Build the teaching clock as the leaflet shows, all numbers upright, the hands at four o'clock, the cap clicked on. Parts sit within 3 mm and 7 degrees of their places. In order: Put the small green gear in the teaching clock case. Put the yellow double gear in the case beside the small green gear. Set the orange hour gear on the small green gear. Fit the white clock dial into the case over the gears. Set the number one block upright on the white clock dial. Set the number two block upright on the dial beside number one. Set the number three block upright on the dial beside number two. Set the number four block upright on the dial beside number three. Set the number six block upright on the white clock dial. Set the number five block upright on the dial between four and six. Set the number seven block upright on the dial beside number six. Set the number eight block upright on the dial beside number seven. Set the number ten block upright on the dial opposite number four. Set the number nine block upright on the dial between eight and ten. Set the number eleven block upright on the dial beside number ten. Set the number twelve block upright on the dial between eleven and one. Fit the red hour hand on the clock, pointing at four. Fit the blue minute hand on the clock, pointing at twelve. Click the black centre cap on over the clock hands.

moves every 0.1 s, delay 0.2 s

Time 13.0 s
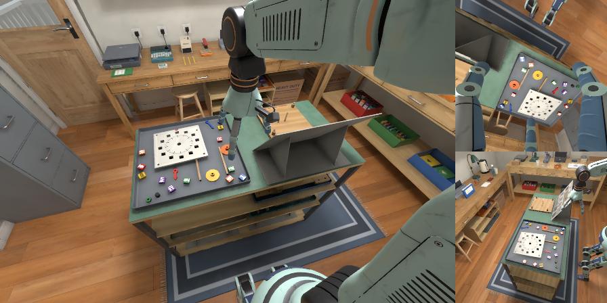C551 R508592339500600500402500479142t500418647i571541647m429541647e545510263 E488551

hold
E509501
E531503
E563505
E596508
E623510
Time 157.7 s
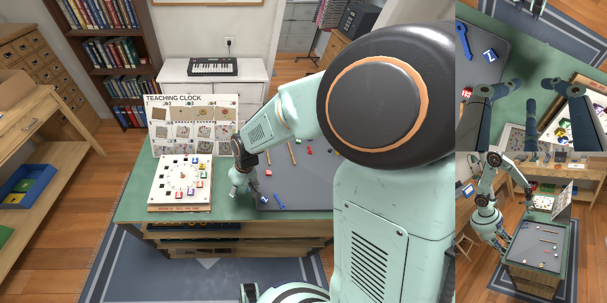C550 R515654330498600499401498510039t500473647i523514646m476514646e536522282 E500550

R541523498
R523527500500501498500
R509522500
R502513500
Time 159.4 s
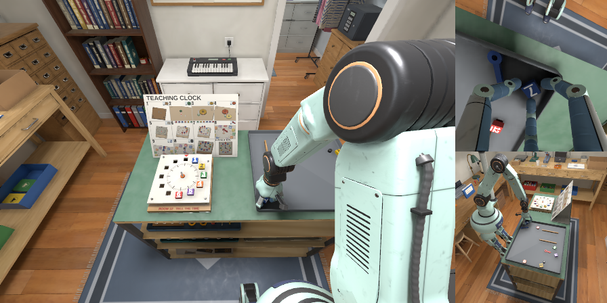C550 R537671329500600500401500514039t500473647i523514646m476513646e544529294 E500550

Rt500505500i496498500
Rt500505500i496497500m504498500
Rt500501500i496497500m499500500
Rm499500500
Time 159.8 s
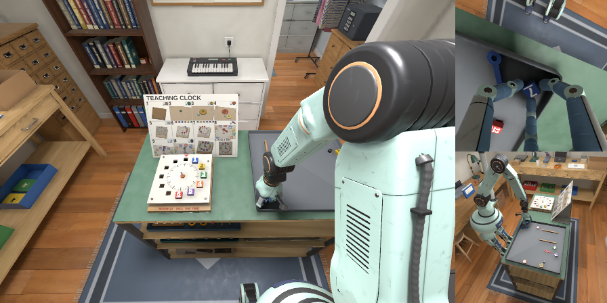C550 R537671329500600500401500514032t500477647i520512646m479512646e544529294 E500550

Ri496498500
Rt500505498i497499498m505497498
Rt500508497i493496496m510494496
hold
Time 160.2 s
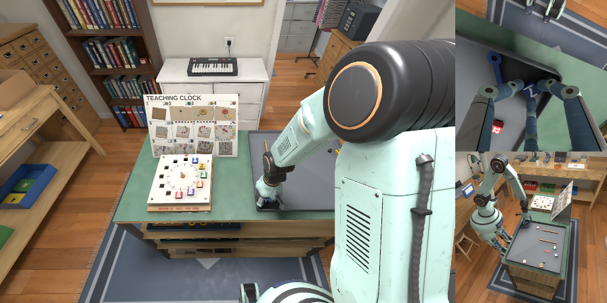C550 R537671329500600500401500514028t500477647i517510647m479512647e544528294 E500550

hold
Rt500507497m506494497
hold
hold
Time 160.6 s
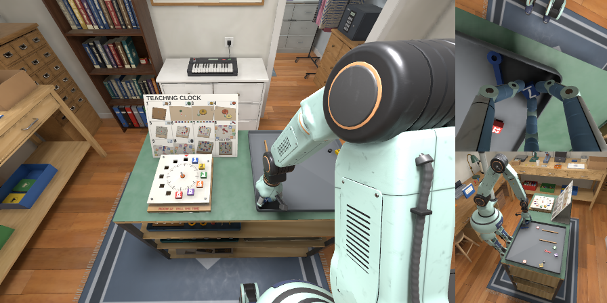C550 R537671329500600500401500514024t500479646i514509645m482512646e544529294 E500550

R500493500t500508497i495496498m506493497
R500484500
R498469500
R493460500500501500500
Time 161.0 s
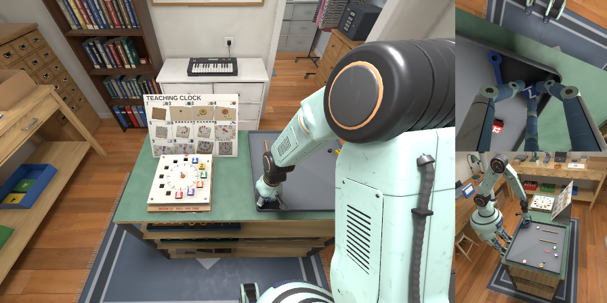C550 R537671329500600500401500514023t500479646i514509645m482512646e544528293 E500550

R475465500500506500500t500509497i495495497m507492496
R456476501499512499500i494495497m508492496
R444487502499515499500i495496497
R441496503499516499500t500510496m508491496
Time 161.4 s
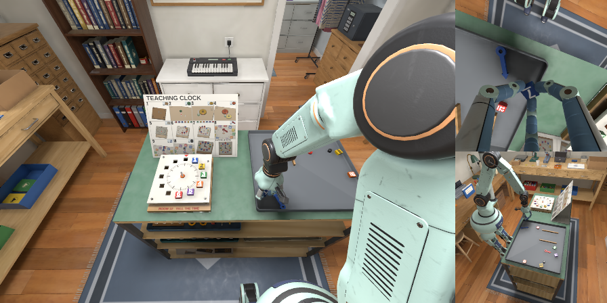C550 R532656329500600501402500518022t500480646i513508645m482512646e543520282 E500550

R441500502500516499500i496497498
R440500502500516500500
R439500501500515500500
R439501502500515500500i496498498m509490495
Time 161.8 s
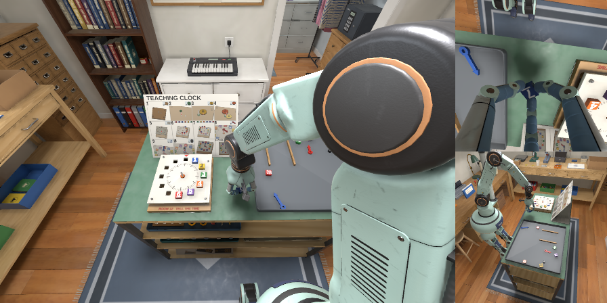C550 R507652329503600500408503540022t500480647i513507645m482512646e533522281 E500550

R440501502500516500500
R442500502500516500500
R440500502501516500500
R442500501501515500500
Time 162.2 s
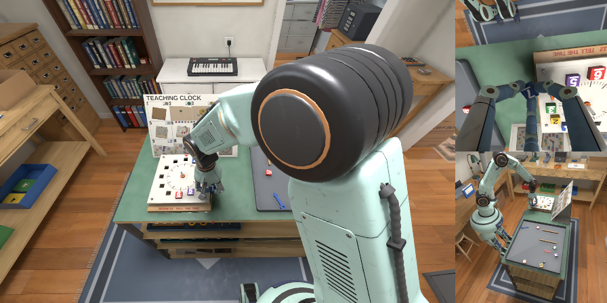C550 R481652330504600499420504560022t500480646i513507645m481512646e520528284 E500550

R441500501501515500500
R444501502501515500500
R455507502500512500500m509489495
R468512501500508500500
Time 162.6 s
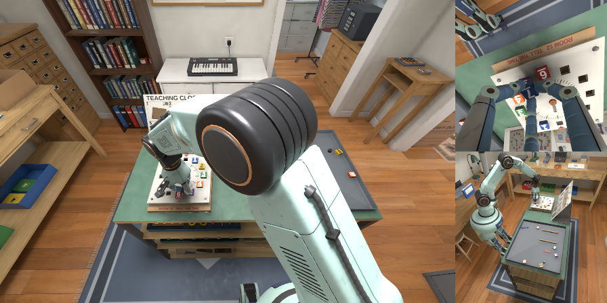C550 R455652330506600499437505578022t500480646i513507645m481512646e505538286 E500550

R482514501501505500500
R494512500t500508497i499500500m507490496
R500507500500500501500t500507497i500500501m507491496
Rm506491496
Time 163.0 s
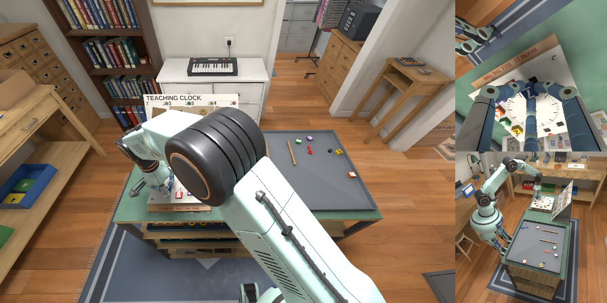C550 R440656331507600498449505586022t500480646i513507645m481511646e495548287 E500550

Rt500507497
Ri500499499
hold
R498501500501500499500
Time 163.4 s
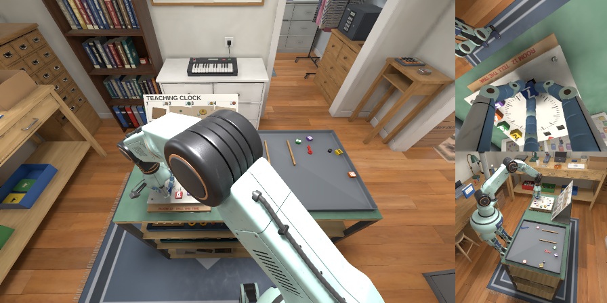C550 R440658331506600498449505586023t500480647i513508646m480511647e495549288 E500550

R496503500502500498500
R497505500
R499505500t500505498m505496498
R500506500
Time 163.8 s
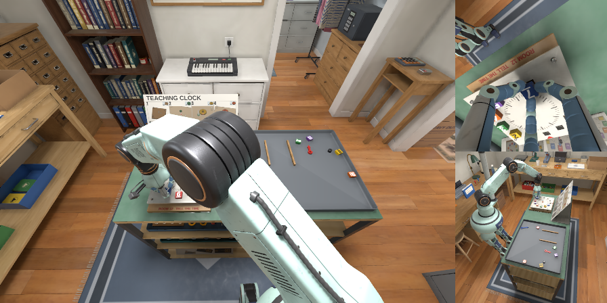C550 R439659331507600500449504586023t500480647i513507645m480511647e494550287 E500550

R500506500i500501500m505495498
Ri499500500m505493497
Rt500506497i497499499m507492496
Rt500505498i499499500m504494498
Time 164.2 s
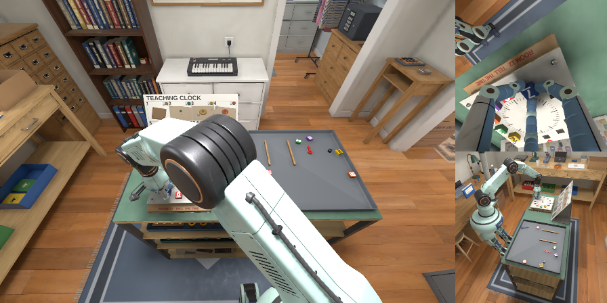C550 R439661331508600500449504586023t500480647i514508645m480512647e493551288 E500550

Ri500501500m505494497
Rt500504499i499500500m504495498
Rt500501499i500500499m502498499
Rt500499500i501500500m499500500
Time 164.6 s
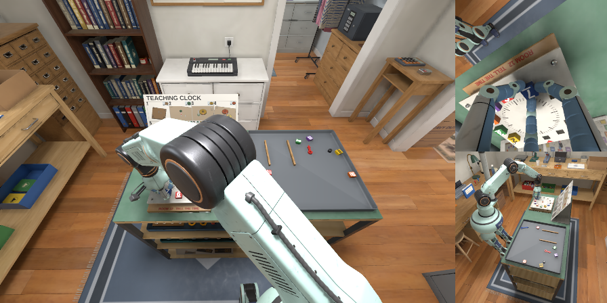C550 R439661331508600500449504586023t500480646i513508645m480512647e493551288 E500550

Rt500497500i503501500m497502500
Rt500495500i505503500m496502500
hold
Ri505503501m499500500
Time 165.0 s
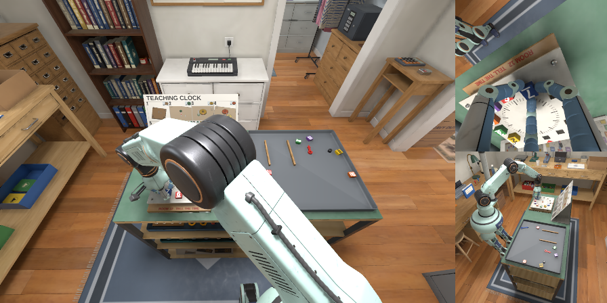C550 R439661331508600500449504586026t500478647i514508645m479513647e493551288 E500550

Ri505503501
R500499500t500499500
R500492500i503502501
R503484501500501500500i502501501
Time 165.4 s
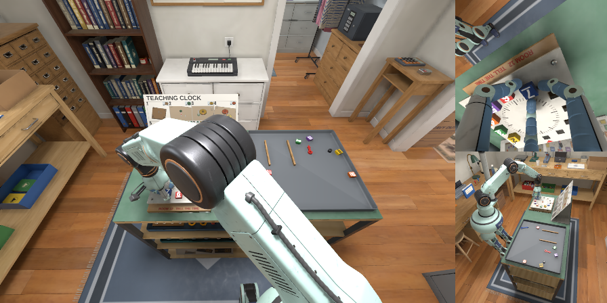C550 R439661331508600500449504586034t500474647i519511645m476514647e493551288 E500550

R518481505500504500500
R536482511501509500500
R549489515501512501500
R557496518501514501500
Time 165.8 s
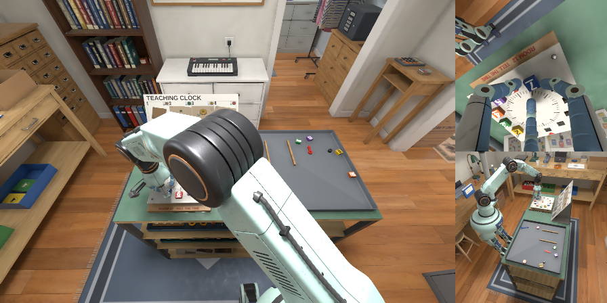C550 R442656332508600500451504587037t500473647i523513646m477514647e496547287 E500550

R559500518500515500500
R559501518500515500500
R560500518501515500500
R560500518501515500500
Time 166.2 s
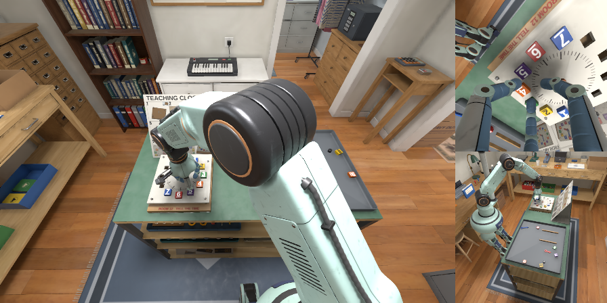C550 R465653339506600500470502595038t500473647i523513647m477514647e510538289 E500550

R560500518501515500500
R560500519501515500500
R559500518501515500500
R559501518501515499500
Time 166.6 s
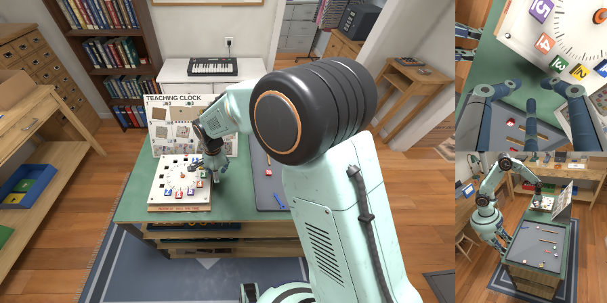C550 R492653348505600500493501600038t500473647i523513647m477514647e523533292 E500550

R559500518501514499500
R560499518501515500500
R559500518501515500500
R560500518501515500500
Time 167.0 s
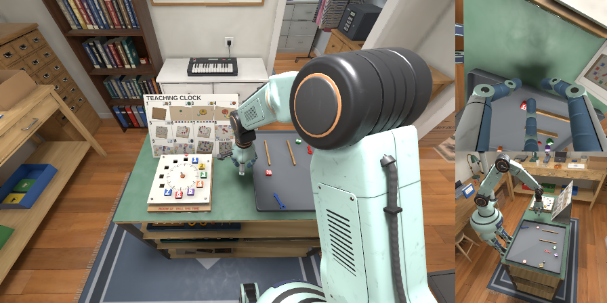C550 R518653356504600500515500599038t500473647i523513647m477514647e536531295 E500550

R559500518500515500500
R560500518500515500500
R558500518501514500500
R559500518501514500500
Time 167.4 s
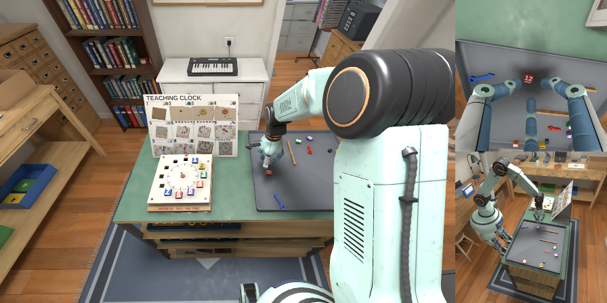C550 R544653364503600499538499592038t500473647i523513647m477514647e548533299 E500550

R559500518501515500500
R560500518501515500500
R560500518501515500500
R559500518500515500500
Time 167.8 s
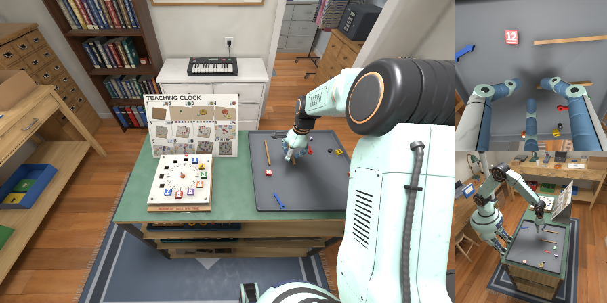C550 R570653372502600500557499582038t500473647i523513647m477514647e560537303 E500550

R559500518500515500500
R559500518501515499500
R560500518501515499500
R560501518501515500500
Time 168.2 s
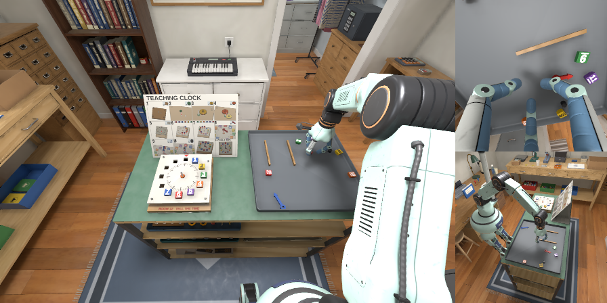C550 R596653380500600499575500567038t500473647i523513647m477514647e573547309 E500550

R558504518501515500500
R554508517500514500500
R540519512500510500500
R525529507501506500500
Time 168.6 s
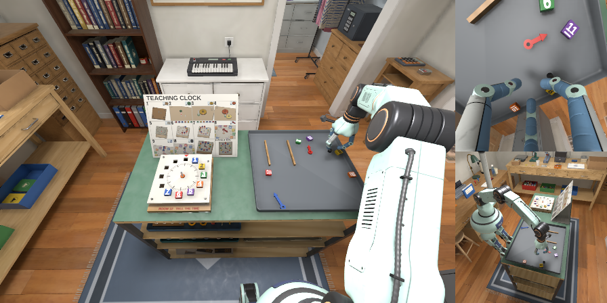C550 R623654389500600500588500547038t500473647i523513647m477514647e587564314 E500550

R511526504
R503517502
R500508501500500499500
hold
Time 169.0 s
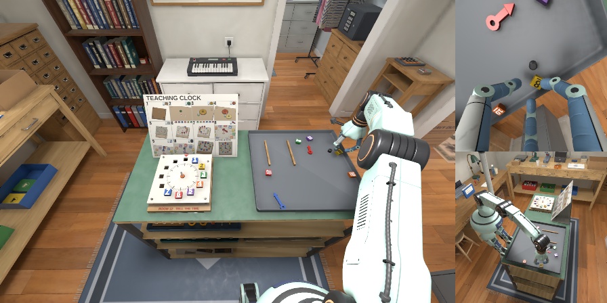C550 R635663392499600500593501538038t500473647i523513647m477514647e594584317 E500550

hold
hold
R500507501
R500514501500499500500
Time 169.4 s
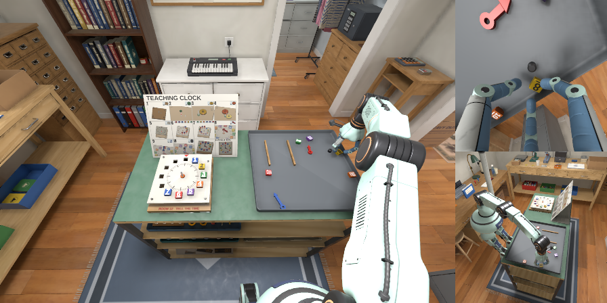C550 R635665392500600500593500538038t500473647i523513647m477514647e594585317 E500550

R500516501
R500511501
R500506500
R500502500
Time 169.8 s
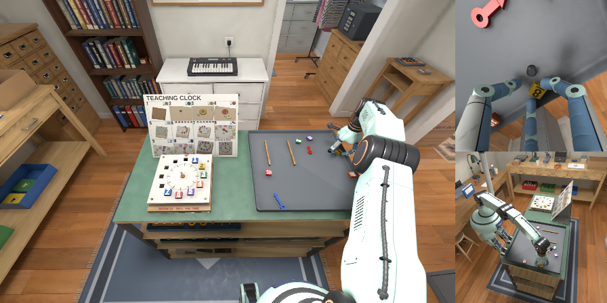C550 R635671393500600500592500539038t500473647i523513647m477514647e595589318 E500550

hold
Rt500505500i496498500m505497500
hold
Rt500505500i496497500
Rt500505500i496497500m505497500
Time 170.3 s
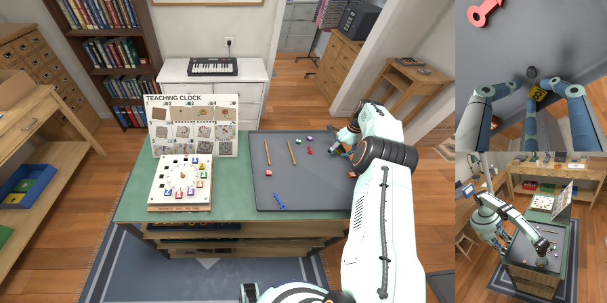C550 R635672393500600500592500539034t500475647i521512647m479512647e595590318 E500550

Rt500505500i500500499m501500500
Rt500505500i500501500
Rt500505500
Rt500505500m500500499
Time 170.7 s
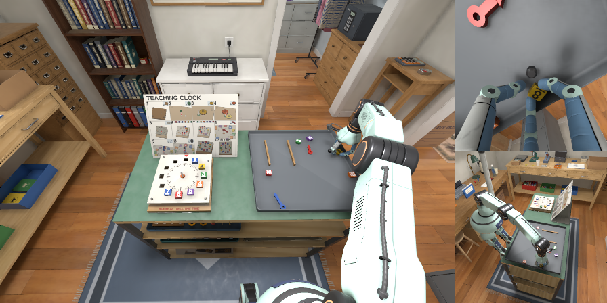C550 R635672393500600500592500539027t500482647i520511647m480511648e595590318 E500550

Rt500505500
Rt500505500
Rt500505500
Rt500505500
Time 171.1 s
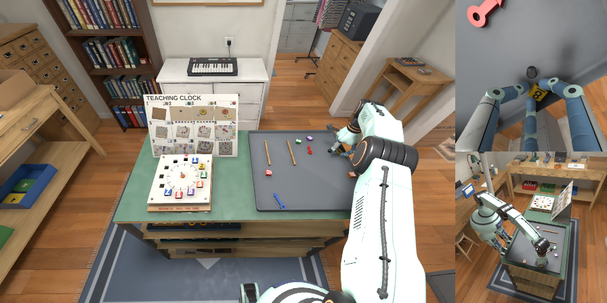C550 R635672393500600500592500539024t500488647i521512647m480511647e595590318 E500550

Rt500505500
Rt500501499i496498499m503499499
Rt500503497i492496497m507496497
Rt500505496i489494495m510494496
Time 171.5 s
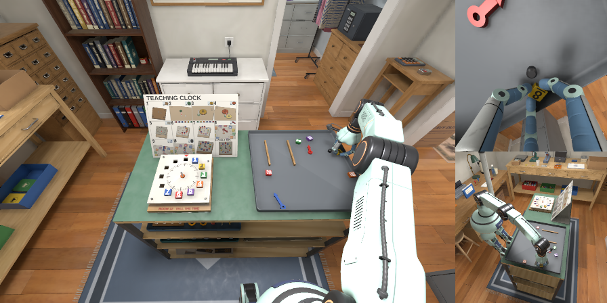C550 R635672393500600500592500539020t500493647i521512647m480511647e595590318 E500550

Rt500504498i492496497m508496497
Ri492496497
hold
Rt500504498
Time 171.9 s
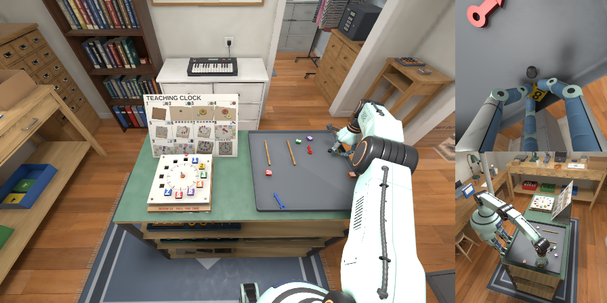C550 R635672393500600500592500539017t500494645i519510646m481509646e595590318 E500550

Rm508497497
R500496500i491496496
R500488500m509497496
R500475500
R500460499t500505497
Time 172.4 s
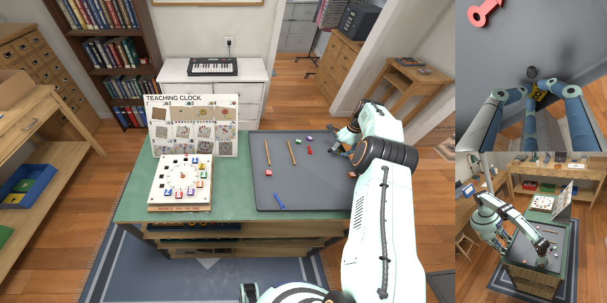C550 R635672393500600500592500539017t500494645i519510646m481510646e595589318 E500550

R489454496500495500500i490496496
R471457492500488500500m509496496
R454471489500482500500m510496496
R443484486499478501500i489495495m511495495
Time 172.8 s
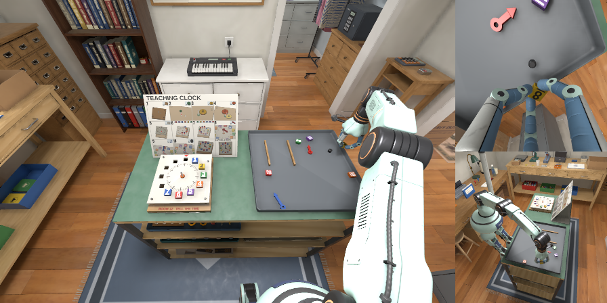C550 R633656392500600500591500542016t500494645i519510646m481510646e593577316 E500550

R441496485499477501500
R440499485499476501500
R439500484499475501500
R439500484499476501500
